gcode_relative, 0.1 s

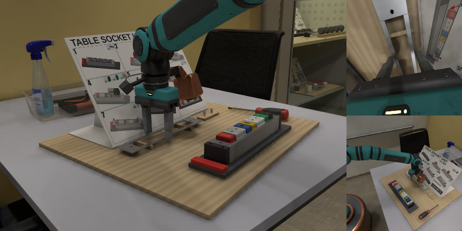R 834 178 35, 0 0 -100, 87 50 0, 60. Camera 61 414 335, 90 -32 -30, -35 -94 -3

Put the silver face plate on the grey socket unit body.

G91 G1 X0.0 Y0.0 Z0.0 A0.0 B0.0 C0.0 S44.2
